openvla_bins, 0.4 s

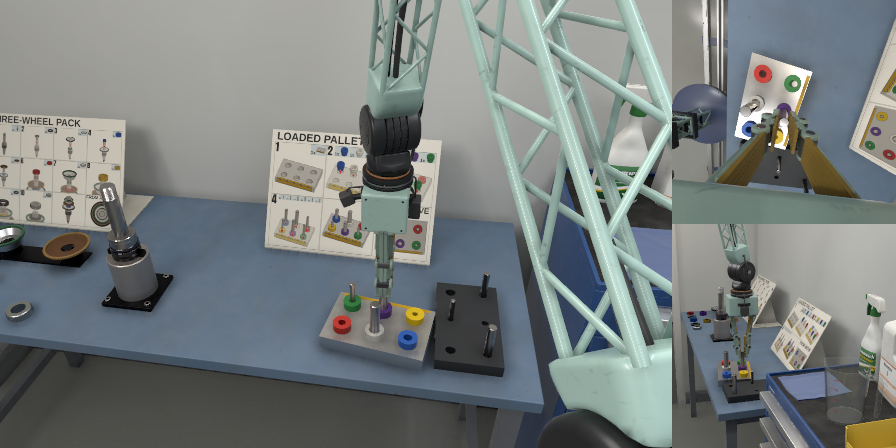R 98 119 1069, 3 83 56, 17 -56 81, 17. Base. Camera 816, -2 -83 -56

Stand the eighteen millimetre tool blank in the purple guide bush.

127 134 132 128 128 128 13 128 128 128
